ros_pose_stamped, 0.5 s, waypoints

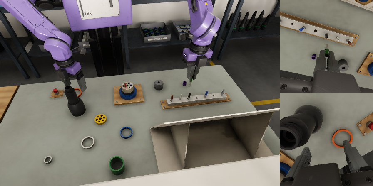R 455 -165 91, 0 0 -100, -58 -82 0, 74. L 579 318 148, 1 0 -100, 0 -100 0, 7. Base. Camera 1044 -5 601, -67 15 -72, 23 97 -2
right_pose: {position: {x: 0.4553, y: -0.1654, z: 0.0913}, orientation: {x: -0.953, y: 0.302, z: 0.000, w: 0.001}}
right_gripper: {position: 0.0740}
left_pose: {position: {x: 0.5792, y: 0.3177, z: 0.1477}, orientation: {x: 1.000, y: 0.001, z: 0.004, w: 0.000}}
left_gripper: {position: 0.0072}
base: {forward: 0.0000, left: 0.0000, turn_left: 0.000}

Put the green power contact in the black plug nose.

right_pose: {position: {x: 0.4556, y: -0.1656, z: 0.0911}, orientation: {x: -0.953, y: 0.302, z: 0.000, w: 0.001}}
left_pose: {position: {x: 0.5028, y: 0.1251, z: 0.1731}, orientation: {x: 1.000, y: 0.000, z: 0.000, w: 0.001}}
left_gripper: {position: 0.0004}
base: {forward: 0.0001, left: 0.0000, turn_left: 0.000}
